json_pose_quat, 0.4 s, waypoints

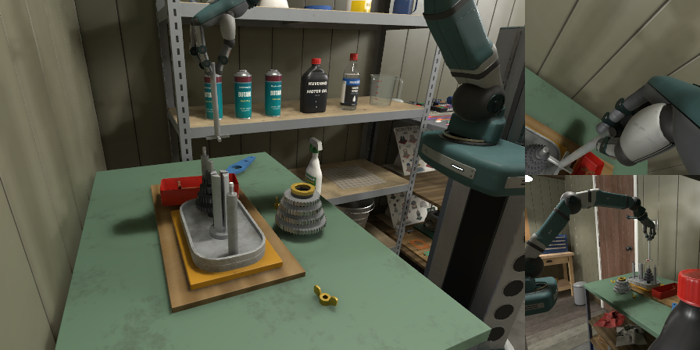R 736 107 1134, 4 0 -100, 99 14 4, 1, tips 14 38 124, 25 55 126, 6 52 124. Camera 716 764 1176, -11 -92 -38, -99 12 1
{"arm": {"position": [0.736, 0.107, 1.134], "rotation": [0.014, 0.657, 0.754, 0.015], "gripper": 0.001, "thumb": [0.014, 0.038, 0.124], "index": [0.025, 0.055, 0.126], "middle": [0.006, 0.052, 0.124]}}

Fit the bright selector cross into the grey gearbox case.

{"arm": {"position": [0.731, 0.190, 1.146], "rotation": [0.017, 0.612, 0.790, 0.024], "gripper": 0.000, "thumb": [0.017, 0.047, 0.120], "index": [0.022, 0.046, 0.123], "middle": [0.006, 0.051, 0.124]}}
